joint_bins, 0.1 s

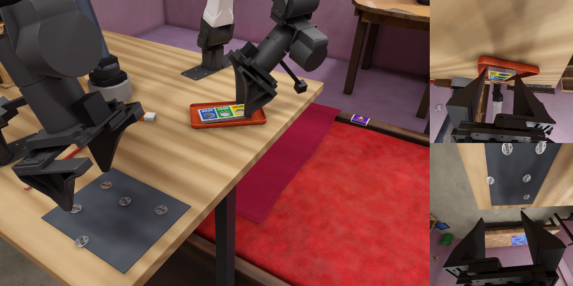R joints 6 4 103 55 83 -16, 384 -260 111, 30 15 -94, -39 92 2, 75. L joints 13 14 117 63 48 -116, 302 158 18, -34 -60 -72, 85 -53 5, 59. Camera 754 -385 421, -58 57 -58, 71 70 -2

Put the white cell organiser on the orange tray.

128 128 128 128 128 128 255 128 128 128 128 128 128 218
